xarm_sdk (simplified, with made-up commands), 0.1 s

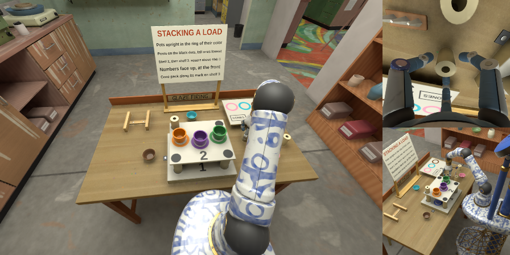R 532 -240 58, 1 0 -100, 20 98 0, 58, tips 0 -37 146, 32 18 146, -32 18 146. Base. Head -6 49. Camera 18 143 738, 66 -7 -75, -10 -99 0
arm.set_servo_cartesian([531.7, -239.7, 57.8, 179.9, 0.5, 168.2])
arm.set_gripper_position(344)
arm.move_thumb(0.0, -36.8, 146.1)
arm.move_index(31.9, 18.1, 146.4)
arm.move_middle(-32.0, 18.2, 146.2)
base.move(0.0, 0.0, 0.0)
head.move(-5.7, 48.7)

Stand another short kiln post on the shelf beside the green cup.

arm.set_servo_cartesian([531.7, -239.7, 55.6, 179.9, 0.5, 168.2])
arm.set_gripper_position(343)
arm.move_thumb(0.0, -36.2, 146.0)
arm.move_index(32.0, 18.0, 146.3)
arm.move_middle(-32.1, 18.2, 146.2)
